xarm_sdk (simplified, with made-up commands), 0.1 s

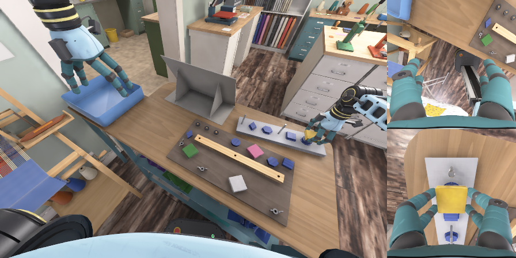R 547 -506 71, 0 0 -100, -97 24 0, 51, tips 18 -33 131, 19 34 131, -19 33 131, -19 -34 131. L 414 283 363, 0 0 -100, 0 -100 0, 112, tips 19 66 131, 19 -66 131, -19 -66 131, -19 66 131. Base. Camera 129 7 574, 62 7 -78, 11 -99 0
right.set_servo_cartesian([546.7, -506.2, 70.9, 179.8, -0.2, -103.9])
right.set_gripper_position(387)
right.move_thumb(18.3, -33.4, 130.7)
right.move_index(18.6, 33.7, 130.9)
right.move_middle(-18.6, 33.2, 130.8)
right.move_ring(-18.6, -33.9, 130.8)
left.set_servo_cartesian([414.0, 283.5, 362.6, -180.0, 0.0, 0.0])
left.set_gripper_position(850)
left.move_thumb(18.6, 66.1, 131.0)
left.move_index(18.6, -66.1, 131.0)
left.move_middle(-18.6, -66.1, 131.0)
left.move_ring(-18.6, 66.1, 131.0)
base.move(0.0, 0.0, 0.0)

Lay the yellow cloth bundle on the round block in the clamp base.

right.set_servo_cartesian([546.7, -505.5, 68.5, 179.8, -0.2, -103.9])
right.set_gripper_position(272)
right.move_thumb(18.3, -25.0, 129.5)
right.move_index(18.6, 19.6, 128.1)
right.move_middle(-18.6, 19.1, 128.8)
right.move_ring(-18.6, -19.5, 128.6)
left.set_servo_cartesian([414.0, 283.6, 362.6, -180.0, -0.1, 0.0])
base.move(0.1, 0.0, 0.0)
